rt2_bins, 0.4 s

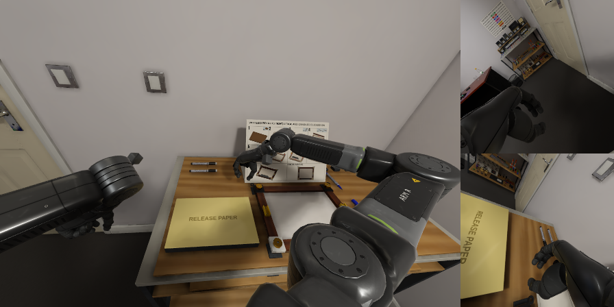R 340 -491 115, 1 0 -100, 97 23 1, 26, tips 15 26 124, 23 67 126, 6 67 126, -10 40 66, -21 39 60. L 488 -45 129, 5 2 -100, -74 -67 -5, 17, tips 15 -31 124, 23 -63 125, 6 -63 125, -10 -40 66, -21 -39 59. Base. Head -50 30. Camera 101 -73 537, 50 -66 -55, -76 -64 8

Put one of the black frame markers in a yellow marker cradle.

0 182 116 128 128 131 72 185 128 128 128 128 128 128 128 128 128 128 128 128 128 128 128 128 128 128 128 128 128 211 128 128 128 128 128 128 128 128 128 128 128 128 128 128 128 128 128 128 128 128
